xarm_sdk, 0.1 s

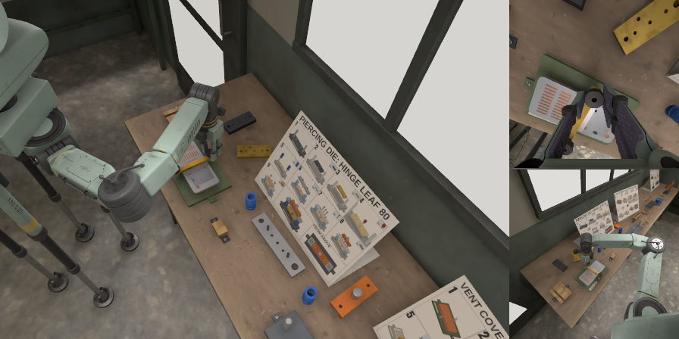R 606 211 896, 0 0 -100, 95 -31 0, 30. Base. Camera 906 -502 1892, -12 56 -82, 97 24 3
arm.set_servo_cartesian([605.7, 210.7, 896.1, -180.0, 0.3, 72.1])
arm.set_gripper_position(212)
base.move(0.0, 0.0, 0.0)

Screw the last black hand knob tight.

arm.set_servo_cartesian([607.0, 211.0, 896.2, -180.4, 0.3, 42.5])
arm.set_gripper_position(150)
base.move(-0.1, 0.0, 0.0)
